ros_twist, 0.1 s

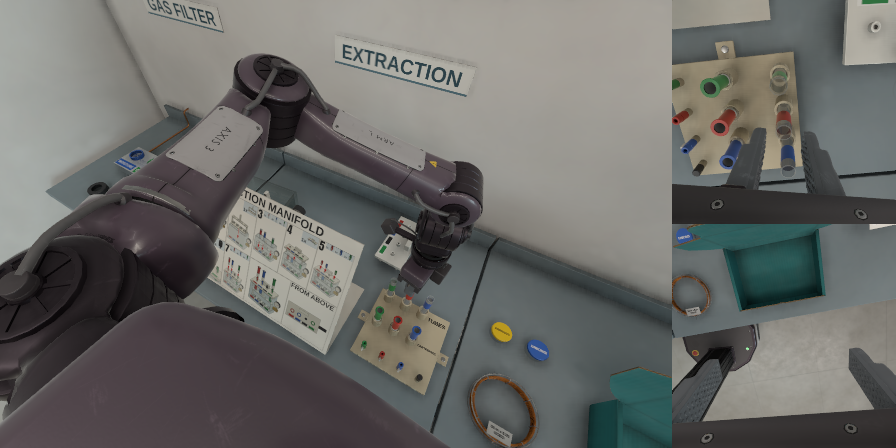R 352 -487 478, 0 0 -100, 0 -100 0, 110. L 454 77 134, 0 0 -100, 100 -10 0, 30. Base. Head 36 52. Camera 116 42 726, 50 36 -79, 59 -81 0

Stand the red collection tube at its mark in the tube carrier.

right_twist: {linear: {x: 0.000, y: 0.000, z: 0.000}, angular: {x: 0.00, y: 0.00, z: 0.00}}
right_gripper: {position: 0.110}
left_twist: {linear: {x: -0.001, y: -0.010, z: 0.002}, angular: {x: 0.00, y: 0.00, z: 0.00}}
left_gripper: {position: 0.030}
cmd_vel: {linear: {x: 0.000, y: 0.000}, angular: {z: 0.00}}
head: {pan: 0.00, tilt: 0.00}
